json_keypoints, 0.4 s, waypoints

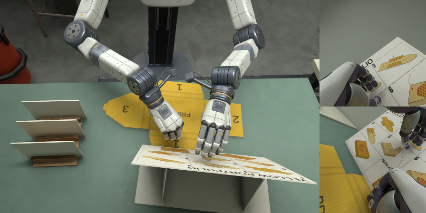R 709 -5 36, 17 23 -96, 80 54 27, 0, tips 21 44 81, 17 48 125, 6 43 74, -10 40 67, -22 38 60. L 822 37 184, 69 -27 -67, -63 24 -74, 20, tips 15 -29 124, 21 -64 125, 4 -65 126, -12 -65 122, -27 -67 109. Camera 1067 -108 832, -50 5 -86, 5 100 3
{"right": {"points": [689.0, -32.2, 151.0, 700.9, -10.5, 33.2, 716.9, 0.3, 38.5], "thumb": [21.1, 44.2, 80.7], "index": [17.2, 48.0, 124.6], "middle": [5.9, 43.4, 74.1], "ring": [-9.7, 39.8, 66.6], "little": [-22.2, 38.4, 59.7]}, "left": {"points": [739.5, 69.8, 264.3, 809.9, 42.2, 169.0, 834.8, 32.5, 198.5], "thumb": [14.6, -29.4, 124.2], "index": [21.0, -64.0, 125.1], "middle": [4.1, -64.6, 125.7], "ring": [-12.5, -64.8, 121.7], "little": [-27.3, -67.1, 109.1]}}

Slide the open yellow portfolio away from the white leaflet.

{"right": {"points": [687.4, -32.4, 139.0, 699.0, -10.4, 21.2, 714.9, 0.4, 26.5], "thumb": [21.1, 44.1, 80.6], "index": [17.2, 48.3, 124.5], "middle": [6.0, 43.7, 74.5], "ring": [-9.7, 39.9, 66.5], "little": [-22.0, 38.2, 60.4]}, "left": {"points": [749.6, 68.5, 264.7, 819.7, 41.6, 168.9, 845.0, 32.0, 198.6], "thumb": [15.1, -29.6, 123.6], "index": [21.0, -63.8, 125.5], "middle": [4.1, -64.8, 125.8], "ring": [-12.5, -66.2, 121.7], "little": [-27.3, -67.0, 109.1]}}
